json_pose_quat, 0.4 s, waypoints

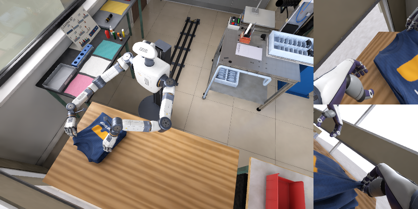R 821 -114 129, 46 56 -68, 43 53 73, 0, tips 15 37 126, 21 52 126, 4 51 126, -12 47 122, -27 49 109. L 691 181 202, 0 0 -100, -100 1 0, 50, tips 14 -14 124, 21 -79 125, 4 -79 125, -13 -80 121, -28 -81 110. Base. Camera 703 627 1333, -36 -31 -88, -64 77 -1
{"right": {"position": [0.821, -0.114, 0.129], "rotation": [0.134, 0.306, 0.865, 0.374], "gripper": 0.000, "thumb": [0.015, 0.037, 0.126], "index": [0.021, 0.052, 0.126], "middle": [0.004, 0.051, 0.126], "ring": [-0.012, 0.047, 0.122], "little": [-0.027, 0.049, 0.109]}, "left": {"position": [0.691, 0.181, 0.202], "rotation": [0.000, 0.704, -0.710, 0.003], "gripper": 0.050, "thumb": [0.014, -0.014, 0.124], "index": [0.021, -0.079, 0.125], "middle": [0.004, -0.079, 0.125], "ring": [-0.013, -0.080, 0.121], "little": [-0.028, -0.081, 0.110]}, "base": [0.000, 0.000, 0.000]}

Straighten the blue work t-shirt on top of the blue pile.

{"right": {"position": [0.827, -0.119, 0.111], "rotation": [0.146, 0.313, 0.852, 0.393], "thumb": [0.016, 0.054, 0.120], "index": [0.020, 0.041, 0.122], "middle": [0.004, 0.047, 0.124], "little": [-0.027, 0.050, 0.109]}, "left": {"position": [0.691, 0.181, 0.203], "thumb": [0.015, -0.014, 0.124], "little": [-0.028, -0.081, 0.109]}, "base": [0.000, 0.000, 0.001]}
